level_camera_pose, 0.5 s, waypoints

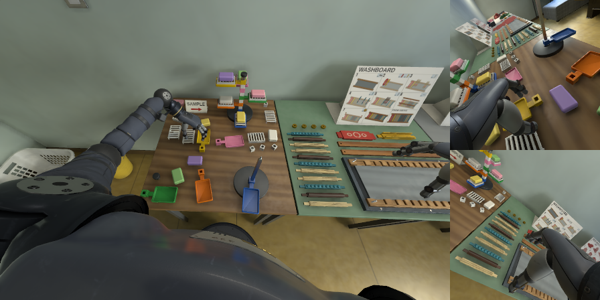R 498 368 167, 0 100 0, 6 0 100, 96, tips 15 -12 123, 21 106 124, 4 106 125, -13 107 122, -28 104 102. L -149 589 451, -1 98 -20, -100 0 3, 65, tips 15 -6 124, 24 -87 125, 7 -87 125, -10 -40 66, -21 -39 59. Base. Head 18 57. Camera 1468, 0 84 54, 100 0 0
R625592292500600500506500600096t500500500i500500500m500500500r500500500l500500500 L463647363499598480400500503065t500500500i500500500m500500500r500500500l500500500 B500500500 E500500

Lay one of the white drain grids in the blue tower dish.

L429653385500600500400500498066
